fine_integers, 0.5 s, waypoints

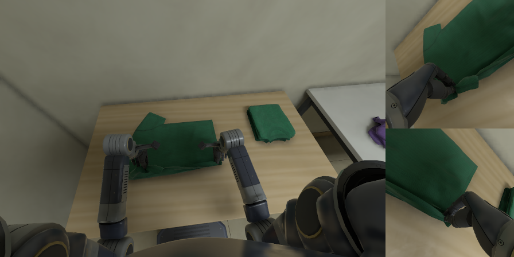R 370 -158 846, -40 0 -92, 92 0 -40, 0, tips 15 40 125, 22 51 126, 6 51 126, -13 47 121, -27 49 110. L 364 174 901, -40 0 -92, -92 0 40, 0, tips 16 -41 125, 22 -52 126, 7 -50 127, -12 -47 122, -27 -49 110. Base. Camera 103 -8 1547, 55 -6 -83, -11 -99 0
37037,-15835,84637,-19948,-19913,4193,0,1536,3999,12531,2224,5136,12600,592,5144,12609,-1253,4699,12123,-2724,4929,10963,36413,17382,90056,19931,-20006,-4170,0,1649,-4072,12514,2229,-5203,12617,699,-5009,12653,-1246,-4728,12189,-2722,-4890,10966,0,0,0

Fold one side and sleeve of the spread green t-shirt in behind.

37500,-15909,84541,-19587,-19540,4775,14,2067,8236,10075,1799,2702,11410,493,3809,11883,-1251,4724,12116,-2716,4926,10963,38119,17390,89569,19555,-19626,-4721,0,2099,-8237,10085,1866,-2791,11438,472,-3677,11913,-1245,-4799,12188,-2708,-4928,10965,-3,4,0
